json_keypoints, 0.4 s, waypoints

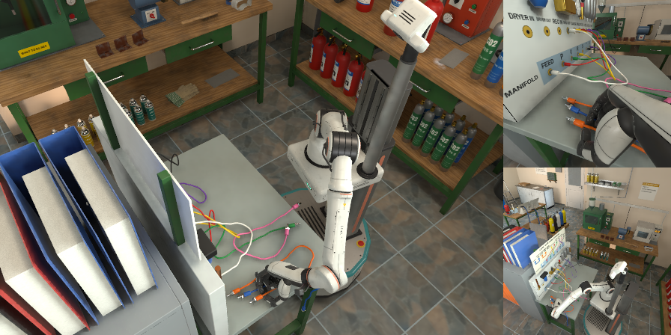R 546 449 0, 54 12 -83, 21 -98 0, 3, tips 25 49 155, 25 85 157, 9 62 105, -14 57 93, -30 56 84. Base. Camera 831 953 1409, -26 -58 -77, -92 39 1
{"arm": {"points": [481.3, 434.8, 99.7, 544.0, 460.1, -0.2, 549.0, 437.4, -0.1], "thumb": [24.6, 48.5, 154.5], "index": [25.2, 84.6, 156.7], "middle": [9.0, 61.5, 105.4], "ring": [-13.9, 57.1, 93.4], "little": [-30.3, 55.7, 84.4]}, "base": [0.0, 0.0, 0.000]}

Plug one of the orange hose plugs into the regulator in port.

{"arm": {"points": [481.2, 434.4, 98.2, 544.3, 458.5, -1.5, 548.6, 439.0, -1.5], "thumb": [24.6, 55.5, 154.5], "index": [26.8, 76.7, 156.9], "middle": [8.8, 61.4, 105.9], "ring": [-14.1, 57.0, 92.9], "little": [-29.7, 55.9, 84.3]}, "base": [-0.1, 0.0, 0.000]}
